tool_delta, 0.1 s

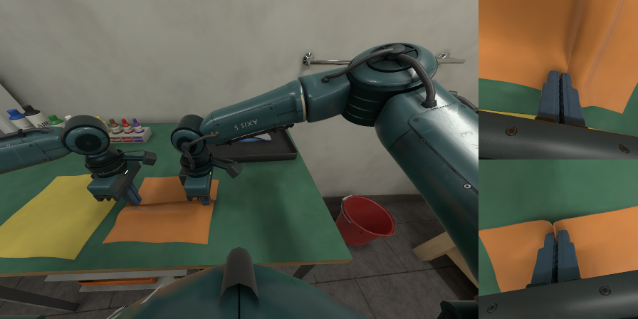R -91 374 258, 0 100 -1, 2 -1 -100, 3. L -287 374 256, 1 100 -2, 2 -2 -100, 2. Base. Head 0 41. Camera 399, 0 66 75, 100 0 0

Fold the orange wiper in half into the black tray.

R501500487500500500497 L499499487500500500498 B500500500 E500500
